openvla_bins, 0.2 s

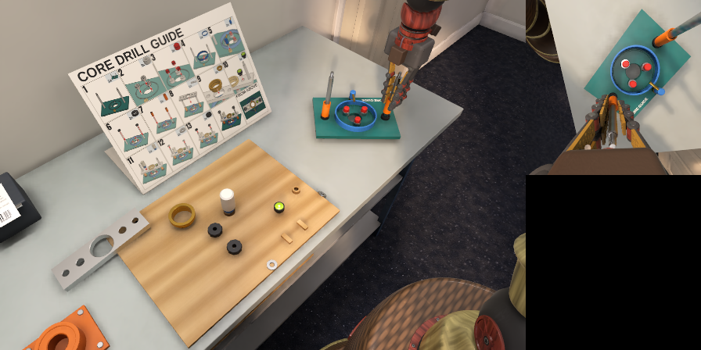R 333 -199 941, 2 61 79, -63 -61 49, 18. Camera 700, -1 -62 -78

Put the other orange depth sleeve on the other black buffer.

128 133 134 128 128 128 17
